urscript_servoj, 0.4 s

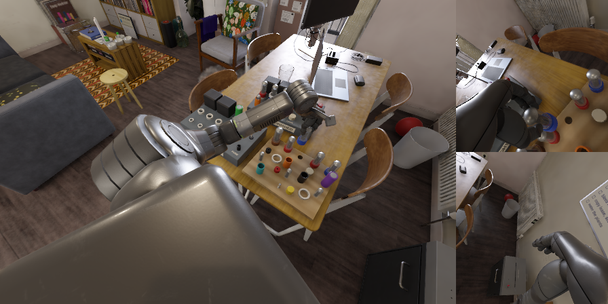R joints 114 38 -75 77 -102 94 -143, 554 -229 1335, 0 0 -100, 100 0 0, 96, tips 15 -12 123, 21 106 124, 4 106 125, -13 107 122, -28 104 102. L joints 29 31 -15 96 27 -79 17, 541 300 929, 0 0 -100, -100 -1 0, 23, tips 15 -29 124, 23 -66 125, 5 -67 125, -10 -41 57, -22 -41 52. Torso joints 370. Base. Head 58 54. Camera 33 61 1452, 31 49 -81, 85 -53 0
servoj([1.9898, 0.6640, -1.3094, 1.3406, -1.7759, 1.6424, -2.4963]) # right
rq_move(0) # right
set_thumb([0.015, -0.012, 0.123]) # right
set_index([0.021, 0.106, 0.124]) # right
set_middle([0.004, 0.106, 0.125]) # right
set_ring([-0.013, 0.107, 0.122]) # right
set_little([-0.028, 0.104, 0.102]) # right
servoj([0.5010, 0.5423, -0.2644, 1.6786, 0.4698, -1.3863, 0.2994]) # left
rq_move(195) # left
set_thumb([0.015, -0.029, 0.124]) # left
set_index([0.023, -0.066, 0.125]) # left
set_middle([0.005, -0.067, 0.125]) # left
set_ring([-0.010, -0.041, 0.057]) # left
set_little([-0.022, -0.041, 0.052]) # left
set_torso([0.370])
set_base([0.000, 0.000, 0.0000])
set_head([1.0080, 0.9498])

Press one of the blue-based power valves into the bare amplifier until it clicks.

servoj([0.3399, 0.7221, -0.0565, 1.8102, 0.6196, -1.4219, 0.2839]) # left
rq_move(234) # left
set_thumb([0.017, -0.056, 0.114]) # left
set_index([0.021, -0.050, 0.120]) # left
set_middle([0.005, -0.054, 0.120]) # left
set_ring([-0.010, -0.043, 0.056]) # left
set_little([-0.022, -0.042, 0.051]) # left
set_base([0.000, 0.000, -0.0001])
